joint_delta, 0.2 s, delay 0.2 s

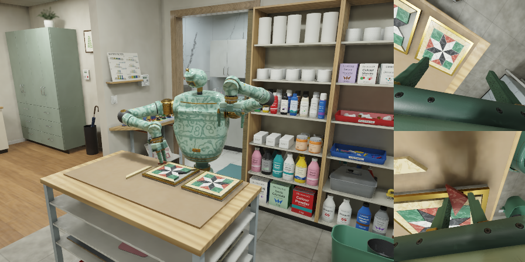R joints 85 54 -95 129 96 -79 19, 378 -153 933, 9 26 -96, -98 18 -4, 32. L joints 126 48 -94 89 161 -137 96, 481 285 1218, 0 0 -100, 0 100 0, 110. Torso joints 341. Base. Camera 1872 508 1555, -93 -27 -26, -28 96 0

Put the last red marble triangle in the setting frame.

R564421490458595405483490 L499500500499500500499500 B500500500
